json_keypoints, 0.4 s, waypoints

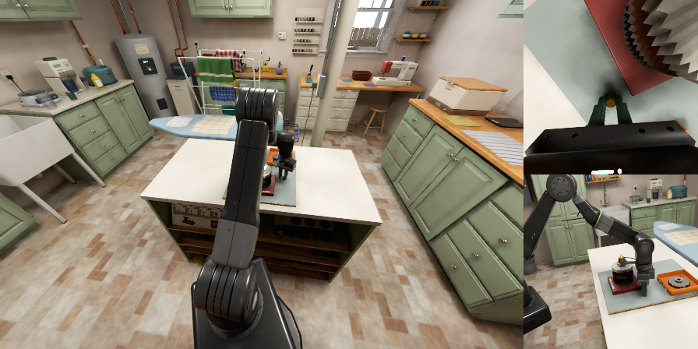R 521 -378 26, 0 0 -100, 78 63 0, 18. Camera -90 -31 669, 70 -26 -67, -35 -94 0
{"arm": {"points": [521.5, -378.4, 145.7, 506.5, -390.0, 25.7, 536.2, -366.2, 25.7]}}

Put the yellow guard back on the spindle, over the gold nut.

{"arm": {"points": [520.4, -378.7, 159.0, 512.4, -384.9, 39.0, 528.3, -372.1, 39.0]}}
